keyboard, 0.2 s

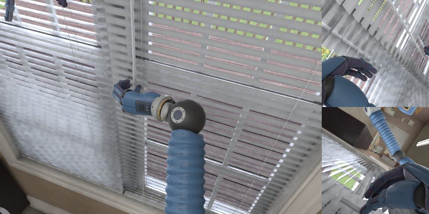R -58 528 596, -18 28 94, -98 0 -19, 15, tips 14 27 145, 24 56 142, 6 58 143, -11 58 138. L -294 313 642, 0 100 0, -72 0 -69, 116, tips 15 27 139, 23 -111 142, 6 -111 142, -10 -112 137. Camera 2053, 3 71 71, 100 -4 0

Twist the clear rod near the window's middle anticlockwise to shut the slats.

R> a7 s29 e6 z22 thumb 1 -8 -1 index 0 7 -1 middle 0 6 -1 ring 0 8 0 L> a1 s1
